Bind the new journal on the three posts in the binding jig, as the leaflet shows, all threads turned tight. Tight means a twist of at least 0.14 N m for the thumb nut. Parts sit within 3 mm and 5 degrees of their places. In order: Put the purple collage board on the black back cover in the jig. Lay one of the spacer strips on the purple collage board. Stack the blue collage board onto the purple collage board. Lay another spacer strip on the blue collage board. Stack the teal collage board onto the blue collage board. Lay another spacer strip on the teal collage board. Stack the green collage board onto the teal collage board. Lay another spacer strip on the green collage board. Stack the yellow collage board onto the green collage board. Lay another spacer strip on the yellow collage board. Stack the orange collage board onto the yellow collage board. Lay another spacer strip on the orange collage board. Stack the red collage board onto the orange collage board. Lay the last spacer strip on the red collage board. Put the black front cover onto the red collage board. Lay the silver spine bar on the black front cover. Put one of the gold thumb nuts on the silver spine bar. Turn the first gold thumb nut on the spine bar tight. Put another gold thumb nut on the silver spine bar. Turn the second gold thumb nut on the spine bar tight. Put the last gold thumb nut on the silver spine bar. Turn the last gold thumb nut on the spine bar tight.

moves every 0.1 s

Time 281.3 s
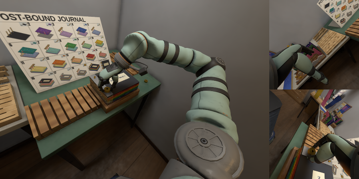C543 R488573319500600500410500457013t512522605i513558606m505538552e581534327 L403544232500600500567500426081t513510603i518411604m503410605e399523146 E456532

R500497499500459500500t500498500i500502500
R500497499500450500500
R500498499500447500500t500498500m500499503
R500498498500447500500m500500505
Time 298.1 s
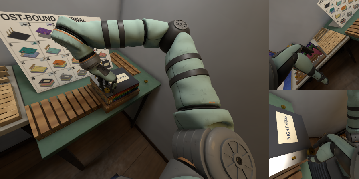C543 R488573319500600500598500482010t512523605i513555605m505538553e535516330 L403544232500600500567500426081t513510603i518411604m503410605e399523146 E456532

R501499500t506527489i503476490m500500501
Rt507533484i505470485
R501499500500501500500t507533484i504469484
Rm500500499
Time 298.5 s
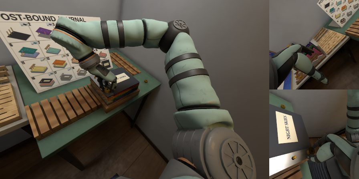C543 R488573318500600500598500481008t511525604i514555605m505538554e535517329 L403544232500600500567500426081t513510603i518411604m503410605e399523146 E456532

Rt509532484
R501499501500501500500
R501498501500508500500
R502498501500515500500
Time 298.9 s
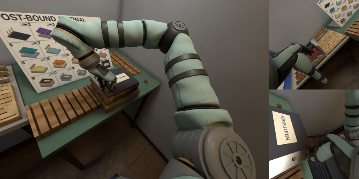C543 R488573319501600500596500473008t511526604i514555605m505538553e535517330 L403544232500600500567500426081t513510603i518411604m503410605e399523146 E456532

R502499501500518501500
R502499502500519501500
R502499502500519500500
R502499501500519500500t513531484i505469484
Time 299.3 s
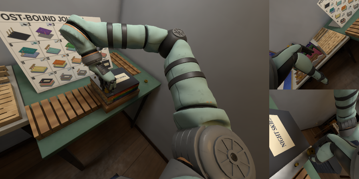C543 R488573319500600500585500447007t507526603i514555605m505538553e538522332 L403544232500600500567500426081t513510603i518411604m503410605e399523146 E456532

R503499501500520500500
R503498501500520501500
R503498502500520501500t515532484i505471485
R503499502500520500500
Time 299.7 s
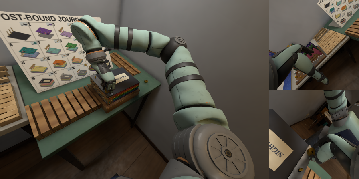C543 R489573319500600500566500425007t506526603i514554605m505538553e542527334 L403544232501600500567500426081t513510603i518411604m503410605e399523146 E456532

R503499501500520500500t517532484
R503498501500519501500t519532484
R503498501500512501500
R504499502500505500500t510530486i505470485
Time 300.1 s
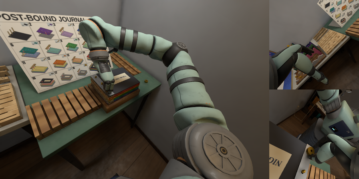C543 R489573319500600500550500413005t508527603i513553604m505538553e547531335 L403544232501600500568500426081t513510603i518411604m503410605e400523146 E456532

R505500503
hold
hold
R502500502t507516495i502483494
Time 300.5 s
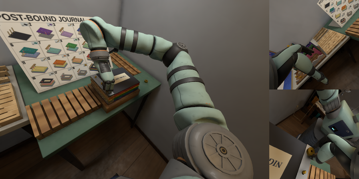C543 R489573319500600500549500413003t504530602i513553604m505538553e547532335 L403544232500600500568500426081t513510603i518411604m503410605e400523146 E456532

R501500501t501501500i500498500
R499499500t501498500i501501500
R497498498t501498500i500501499
R495498496t501497500i500501499
